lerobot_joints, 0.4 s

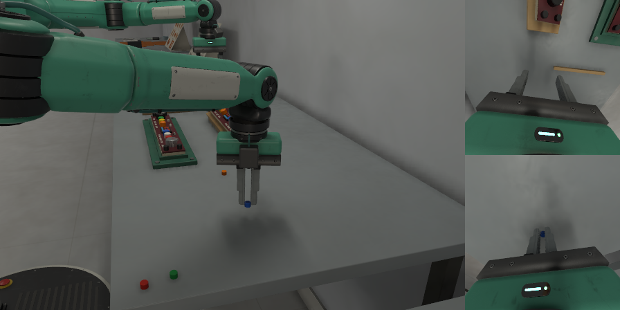R joints 81 65 -93 97 -95 79 -40, 577 -431 842, 0 0 -100, 95 -31 0, 11. L joints 86 45 -83 83 86 -93 -56, 677 309 944, 0 1 -100, -100 7 0, 60. Torso joints 591. Base. Camera 374 -1029 1179, 26 89 -37, 96 -28 0
{"right_j1.pos": 81.2, "right_j2.pos": 65.2, "right_j3.pos": -93.0, "right_j4.pos": 96.5, "right_j5.pos": -95.2, "right_j6.pos": 79.5, "right_j7.pos": -39.9, "right_grip.pos": 10, "left_j1.pos": 86.1, "left_j2.pos": 44.9, "left_j3.pos": -83.3, "left_j4.pos": 82.7, "left_j5.pos": 86.3, "left_j6.pos": -93.4, "left_j7.pos": -56.3, "left_grip.pos": 54, "t1.pos": 591.4, "forward.pos": 0.0, "left.pos": 0.0, "turn_left.pos": 0.0}

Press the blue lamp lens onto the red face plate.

{"right_j1.pos": 82.7, "right_j2.pos": 60.5, "right_j3.pos": -90.6, "right_j4.pos": 104.6, "right_j5.pos": -95.4, "right_j6.pos": 84.2, "right_j7.pos": -11.1, "right_grip.pos": 0, "left_j1.pos": 86.0, "left_j2.pos": 44.8, "left_j3.pos": -83.3, "left_j4.pos": 82.6, "left_j5.pos": 86.3, "left_j6.pos": -93.4, "left_j7.pos": -56.3, "left_grip.pos": 54, "t1.pos": 591.4, "forward.pos": 0.0, "left.pos": 0.0, "turn_left.pos": 0.0}
